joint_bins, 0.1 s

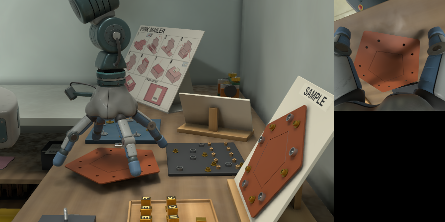R joints 85 -84 20 137 0 24 -3, 344 -173 35, 0 0 -100, 100 3 0, 160, tips 0 -118 142, 118 0 141, 0 118 142, -119 0 141. Torso joints 578. Base. Camera 81 -976 358, 42 87 -26, 90 -44 0

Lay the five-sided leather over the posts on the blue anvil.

128 128 131 128 128 125 128 255 128 128 128 128 128 128 128 128 128 128 128 128 128 128 128 128
